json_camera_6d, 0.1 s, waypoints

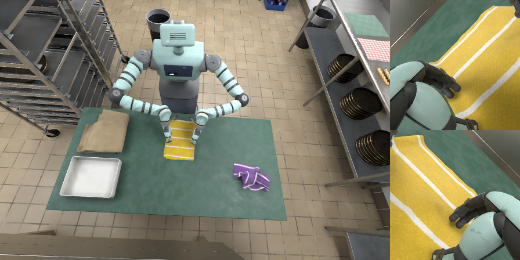R -172 51 1213, 6 43 90, 0 90 -43, 44, tips 13 11 104, 18 67 105, 3 68 106. L -13 65 1217, -18 40 90, 17 -89 43, 44, tips 13 -11 104, 18 -67 105, 3 -68 105. Base. Camera 1147, 7 -43 -90
{"right": {"position": [-0.172, 0.051, 1.213], "rotation": [0.998, -0.024, -0.053, -0.001, 0.903, -0.430], "gripper": 0.044, "thumb": [0.013, 0.011, 0.104], "index": [0.018, 0.067, 0.105], "middle": [0.003, 0.068, 0.106]}, "left": {"position": [-0.013, 0.065, 1.217], "rotation": [-0.968, -0.232, -0.093, 0.170, -0.886, 0.431], "gripper": 0.044, "thumb": [0.013, -0.011, 0.104], "index": [0.018, -0.067, 0.105], "middle": [0.003, -0.068, 0.105]}, "base": [0.000, 0.000, 0.000]}

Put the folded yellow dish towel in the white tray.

{"right": {"position": [-0.172, 0.052, 1.215], "rotation": [0.998, -0.024, -0.053, -0.001, 0.903, -0.430], "gripper": 0.044, "thumb": [0.013, 0.012, 0.104], "index": [0.018, 0.068, 0.105], "middle": [0.003, 0.068, 0.106]}, "left": {"position": [-0.013, 0.066, 1.218], "rotation": [-0.968, -0.232, -0.093, 0.171, -0.886, 0.431], "gripper": 0.044, "thumb": [0.013, -0.011, 0.104], "index": [0.018, -0.067, 0.105], "middle": [0.003, -0.068, 0.105]}, "base": [0.000, 0.000, -0.001]}
